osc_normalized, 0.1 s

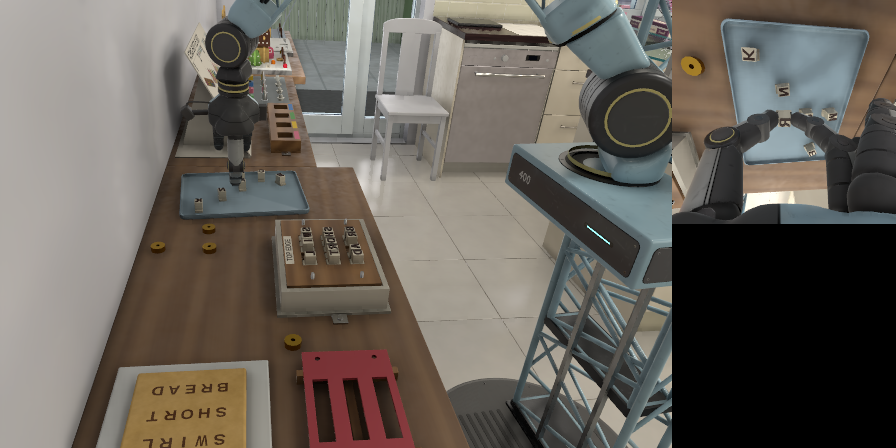R 667 -362 72, 0 -12 -99, -2 -99 12, 14, tips 0 -19 176, 30 114 166, 0 19 178, -30 111 168. Base. Camera 728 715 545, -23 -84 -48, -97 23 7

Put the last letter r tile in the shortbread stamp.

[-0.038, 0.115, 0.077, -0.002, -0.002, -0.163, 0.99, 0.000, 0.000, 0.000, 0.000, 0.000, 0.000, 0.000, 0.000, 0.000, 0.000, 0.000, 0.000, 0.000, 0.000, 0.000]
